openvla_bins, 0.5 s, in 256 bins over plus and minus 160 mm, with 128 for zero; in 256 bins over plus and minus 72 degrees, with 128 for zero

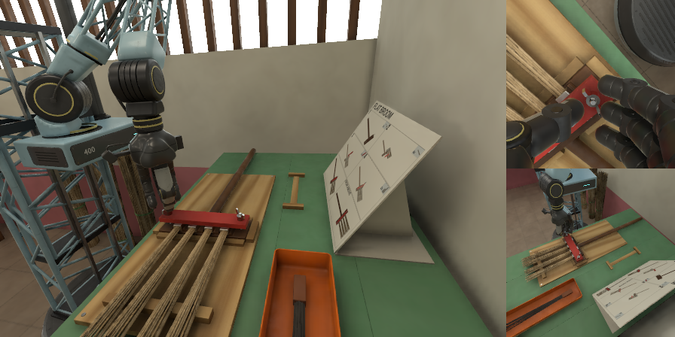R -215 77 606, 7 92 39, -52 -30 80, 16, tips 0 -19 176, 30 16 176, 0 20 178, -30 17 177. Base. Camera 377, -6 -92 -39

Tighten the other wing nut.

148 74 89 108 88 95 79 128 114 128 128 143 129 128 140 128 128 142 129 128 128 128
